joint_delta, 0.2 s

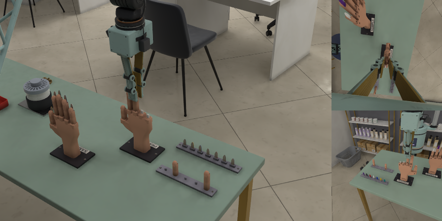R joints -8 34 99 0 47 -82, 800 108 1079, 0 0 -100, 100 0 0, 16. Torso joints 165. Camera -165 -738 1869, 66 50 -56, 58 -81 -3

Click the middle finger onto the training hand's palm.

R501500499500501499516
